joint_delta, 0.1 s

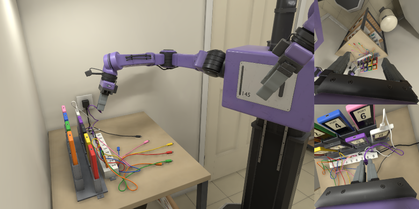R joints 123 95 63 100 -72 -87 -127, 494 -543 960, 40 -5 -92, -34 -94 -10, 11. L joints 152 61 68 129 -21 -81 18, 348 98 1158, 17 -48 -86, 94 34 0, 94. Torso joints 712. Base. Camera 926 333 1343, -61 -70 -37, -74 67 -3

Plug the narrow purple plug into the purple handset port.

R504490488534316680493489 B500500500
